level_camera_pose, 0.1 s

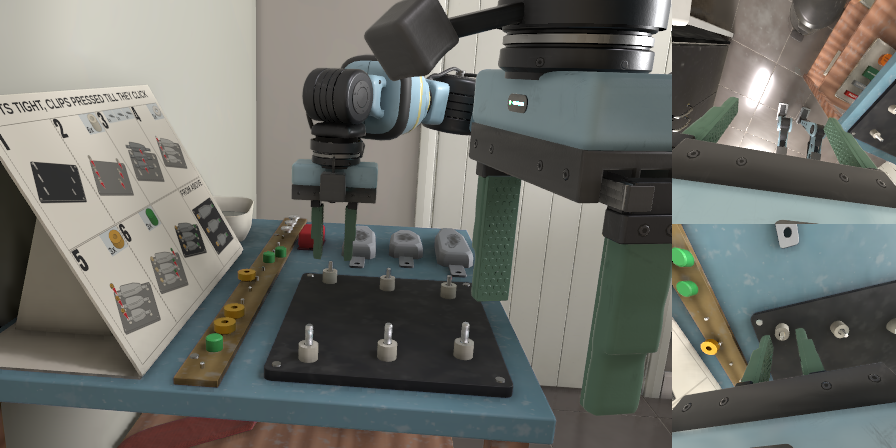R 4 245 790, 0 100 0, 100 0 -9, 30. L 106 120 277, 0 100 0, -16 0 99, 110. Base. Camera 303, 1 25 97, 100 -3 0
R501561448500600500600500491030 L526530319500600500484500599110 B500500500

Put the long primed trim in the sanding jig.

R508556454500600500600500491030
